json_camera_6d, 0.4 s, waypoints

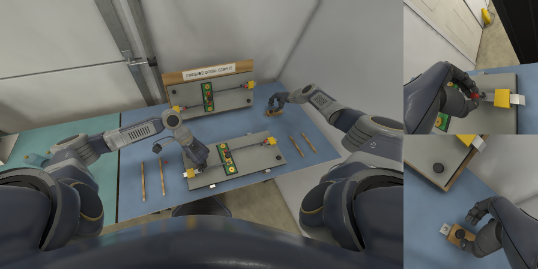R 429 -162 817, 1 50 87, -26 -84 48, 34, tips 15 22 124, 24 71 125, 7 71 126, -10 40 66, -21 40 59. L -18 129 596, 7 54 84, -74 -54 41, 5, tips 15 -35 124, 23 -56 125, 6 -54 126, -10 -43 56, -22 -41 51. Base. Head 0 60. Camera 691, 0 -50 -87
{"right": {"position": [0.429, -0.162, 0.817], "rotation": [-0.966, 0.227, -0.125, -0.259, -0.837, 0.482], "gripper": 0.034, "thumb": [0.015, 0.022, 0.124], "index": [0.024, 0.071, 0.125], "middle": [0.007, 0.071, 0.126], "ring": [-0.010, 0.040, 0.066], "little": [-0.021, 0.040, 0.059]}, "left": {"position": [-0.018, 0.129, 0.596], "rotation": [-0.671, 0.646, -0.364, -0.739, -0.538, 0.405], "gripper": 0.005, "thumb": [0.015, -0.035, 0.124], "index": [0.023, -0.056, 0.125], "middle": [0.006, -0.054, 0.126], "ring": [-0.010, -0.043, 0.056], "little": [-0.022, -0.041, 0.051]}, "base": [0.000, 0.000, 0.000], "head": [0.001, 1.049]}

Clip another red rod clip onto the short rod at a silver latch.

{"right": {"position": [0.429, -0.162, 0.816], "rotation": [-0.966, 0.228, -0.124, -0.259, -0.836, 0.483], "gripper": 0.034, "thumb": [0.015, 0.022, 0.124], "index": [0.024, 0.071, 0.125], "middle": [0.007, 0.071, 0.126], "ring": [-0.010, 0.040, 0.065], "little": [-0.021, 0.040, 0.059]}, "left": {"position": [-0.008, 0.143, 0.599], "rotation": [-0.708, 0.617, -0.342, -0.702, -0.568, 0.429], "gripper": 0.000, "thumb": [0.015, -0.042, 0.122], "index": [0.023, -0.052, 0.124], "middle": [0.006, -0.051, 0.124], "ring": [-0.011, -0.043, 0.057], "little": [-0.021, -0.041, 0.051]}, "base": [0.000, 0.000, -0.001], "head": [0.002, 1.047]}
